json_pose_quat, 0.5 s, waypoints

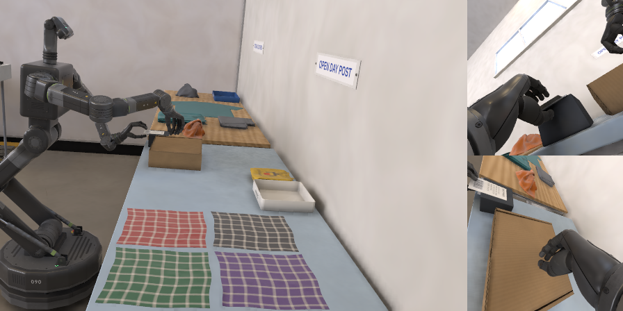R 616 -65 157, 5 7 -100, 57 82 9, 5, tips 15 37 124, 21 57 126, 4 56 125, -13 57 122, -28 59 109. L 452 236 74, 100 -1 -9, -9 0 -100, 30, tips 14 -25 125, 21 -69 125, 4 -69 125, -12 -70 122, -28 -72 109. Base. Camera 666 -2190 674, 12 95 -28, 99 -10 10
{"right": {"position": [0.616, -0.065, 0.157], "rotation": [0.013, 0.301, 0.953, 0.042], "gripper": 0.005, "thumb": [0.015, 0.037, 0.124], "index": [0.021, 0.057, 0.126], "middle": [0.004, 0.056, 0.125], "ring": [-0.013, 0.057, 0.122], "little": [-0.028, 0.059, 0.109]}, "left": {"position": [0.452, 0.236, 0.074], "rotation": [0.474, -0.522, 0.523, -0.479], "gripper": 0.030, "thumb": [0.014, -0.025, 0.125], "index": [0.021, -0.069, 0.125], "middle": [0.004, -0.069, 0.125], "ring": [-0.012, -0.070, 0.122], "little": [-0.028, -0.072, 0.109]}, "base": [0.000, 0.000, 0.000]}

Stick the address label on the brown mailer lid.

{"right": {"position": [0.617, -0.066, 0.157], "rotation": [0.013, 0.302, 0.952, 0.041], "middle": [0.004, 0.057, 0.125], "little": [-0.027, 0.059, 0.109]}, "left": {"position": [0.455, 0.235, 0.076], "gripper": 0.010, "thumb": [0.015, -0.035, 0.125], "index": [0.021, -0.059, 0.126], "middle": [0.004, -0.060, 0.125], "ring": [-0.012, -0.061, 0.122], "little": [-0.028, -0.062, 0.109]}}
